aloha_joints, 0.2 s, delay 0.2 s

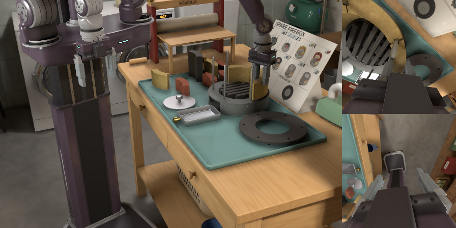R joints -13 4 28 123 0 26 13, 327 -124 303, 0 0 -100, 0 -100 0, 94. L joints 45 59 17 72 -1 33 57, 393 530 136, -1 1 -100, 98 20 -1, 31. Torso joints 917. Base. Camera 1483 -661 792, -74 51 -45, 59 81 -4
[0.792, 1.021, 0.292, 1.256, -0.019, 0.570, 0.998, 0.33, -0.230, 0.070, 0.481, 2.142, 0.000, 0.448, 0.230, 1.00, 0.917, 0.000, 0.000, 0.000]

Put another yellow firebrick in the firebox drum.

[0.791, 1.034, 0.295, 1.249, -0.020, 0.562, 0.999, 0.00, -0.229, 0.072, 0.481, 2.141, 0.000, 0.449, 0.229, 1.00, 0.918, 0.000, 0.000, 0.000]
